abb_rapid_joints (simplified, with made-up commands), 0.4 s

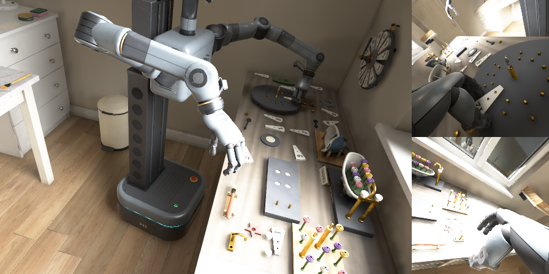R joints 62 142 -60 129 103 -50 35, 420 -506 1035, 0 -1 -100, 94 -35 0, 57, tips 17 10 123, 27 83 125, 6 84 125, -16 84 121. L joints 77 79 -94 63 147 -80 -102, 544 456 806, -1 1 -100, -1 100 1, 44, tips 17 -16 124, 26 -76 125, 6 -76 124, -14 -43 56. Torso joints 530. Base. Camera 534 -1080 1530, -23 77 -60, 91 39 15
T_ROB_R: MoveAbsJ [61.9,142.4,-60.3,129.4,102.6,-50.5,34.6], v10, fine, tool0;
T_ROB_R: g_MoveTo 57.1;
T_ROB_R: Set_thumb [16.6,9.8,123.3];
T_ROB_R: Set_index [26.8,83.0,124.8];
T_ROB_R: Set_middle [5.6,83.8,124.7];
T_ROB_R: Set_ring [-15.9,84.1,121.2];
T_ROB_L: MoveAbsJ [77.1,78.8,-94.3,62.5,147.0,-79.7,-102.3], v10, fine, tool0;
T_ROB_L: g_MoveTo 43.6;
T_ROB_L: Set_thumb [17.2,-15.9,123.7];
T_ROB_L: Set_index [26.1,-75.5,124.5];
T_ROB_L: Set_middle [5.6,-76.4,124.2];
T_ROB_L: Set_ring [-13.6,-43.1,56.2];
Set_torso [529.6];
Set_base [0.0,0.0,0.0];

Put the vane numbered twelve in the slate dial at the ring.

T_ROB_R: g_MoveTo 57.3;
T_ROB_R: Set_thumb [17.2,10.3,123.7];
T_ROB_R: Set_middle [5.6,83.9,124.7];
T_ROB_R: Set_ring [-16.4,84.2,121.2];
T_ROB_L: MoveAbsJ [77.4,79.1,-94.2,62.9,146.8,-79.9,-102.0], v10, fine, tool0;
T_ROB_L: g_MoveTo 22.1;
T_ROB_L: Set_thumb [18.2,-33.4,120.7];
T_ROB_L: Set_index [25.1,-67.6,123.5];
T_ROB_L: Set_middle [5.6,-69.5,123.2];
T_ROB_L: Set_ring [-13.4,-40.9,62.4];
Set_base [0.1,0.0,0.0];
